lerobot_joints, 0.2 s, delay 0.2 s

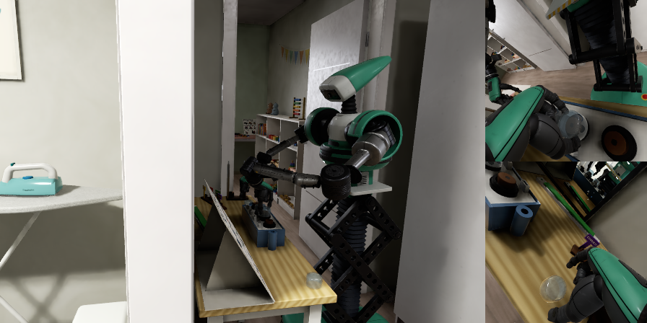R joints -48 75 23 124 54 -35 15, 372 -330 55, 0 0 -100, 94 35 0, 53, tips 15 0 124, 15 93 125, 6 43 74, -10 40 66, -21 39 60. L joints 62 30 -66 87 100 -91 -86, 403 41 110, -1 -3 -100, 75 66 -2, 29, tips 16 -15 124, 16 -73 125, 6 -45 62, -10 -43 56, -22 -42 51. Torso joints 289. Base. Camera 826 1310 549, -24 -95 -18, -97 24 3
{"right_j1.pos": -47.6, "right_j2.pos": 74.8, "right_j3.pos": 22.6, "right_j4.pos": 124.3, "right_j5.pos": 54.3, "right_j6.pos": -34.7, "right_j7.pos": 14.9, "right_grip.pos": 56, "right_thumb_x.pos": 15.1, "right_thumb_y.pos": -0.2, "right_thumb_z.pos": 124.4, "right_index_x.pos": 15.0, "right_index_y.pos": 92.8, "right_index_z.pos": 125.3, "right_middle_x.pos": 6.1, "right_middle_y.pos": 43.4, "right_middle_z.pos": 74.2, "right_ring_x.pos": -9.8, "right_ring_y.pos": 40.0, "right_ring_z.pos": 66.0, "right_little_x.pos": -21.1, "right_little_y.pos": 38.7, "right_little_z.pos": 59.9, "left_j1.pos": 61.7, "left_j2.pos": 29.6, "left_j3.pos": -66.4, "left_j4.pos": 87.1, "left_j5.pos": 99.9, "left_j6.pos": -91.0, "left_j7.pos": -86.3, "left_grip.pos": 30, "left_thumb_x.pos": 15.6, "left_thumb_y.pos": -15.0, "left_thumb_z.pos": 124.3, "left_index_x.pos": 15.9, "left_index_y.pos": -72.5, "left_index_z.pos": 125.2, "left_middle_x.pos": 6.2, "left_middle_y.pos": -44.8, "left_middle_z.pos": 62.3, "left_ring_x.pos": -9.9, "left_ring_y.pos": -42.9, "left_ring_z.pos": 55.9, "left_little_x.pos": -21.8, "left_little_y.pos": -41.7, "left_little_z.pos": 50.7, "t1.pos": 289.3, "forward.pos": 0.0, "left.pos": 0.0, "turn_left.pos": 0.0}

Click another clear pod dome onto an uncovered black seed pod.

{"right_j1.pos": -47.5, "right_j2.pos": 74.8, "right_j3.pos": 22.6, "right_j4.pos": 124.3, "right_j5.pos": 54.3, "right_j6.pos": -34.6, "right_j7.pos": 15.0, "right_grip.pos": 56, "right_thumb_x.pos": 15.1, "right_thumb_y.pos": 0.6, "right_thumb_z.pos": 124.4, "right_index_x.pos": 15.0, "right_index_y.pos": 93.0, "right_index_z.pos": 125.3, "right_middle_x.pos": 6.1, "right_middle_y.pos": 43.5, "right_middle_z.pos": 73.8, "right_ring_x.pos": -9.8, "right_ring_y.pos": 40.1, "right_ring_z.pos": 65.7, "right_little_x.pos": -20.9, "right_little_y.pos": 38.7, "right_little_z.pos": 59.9, "left_j1.pos": 61.6, "left_j2.pos": 29.8, "left_j3.pos": -66.4, "left_j4.pos": 87.3, "left_j5.pos": 99.9, "left_j6.pos": -91.0, "left_j7.pos": -86.4, "left_grip.pos": 14, "left_thumb_x.pos": 17.1, "left_thumb_y.pos": -44.5, "left_thumb_z.pos": 117.6, "left_index_x.pos": 19.2, "left_index_y.pos": -43.9, "left_index_z.pos": 116.2, "left_middle_x.pos": 6.2, "left_middle_y.pos": -44.4, "left_middle_z.pos": 62.6, "left_ring_x.pos": -10.0, "left_ring_y.pos": -43.1, "left_ring_z.pos": 55.8, "left_little_x.pos": -21.2, "left_little_y.pos": -40.9, "left_little_z.pos": 51.4, "t1.pos": 289.3, "forward.pos": 0.0, "left.pos": -0.1, "turn_left.pos": 0.0}
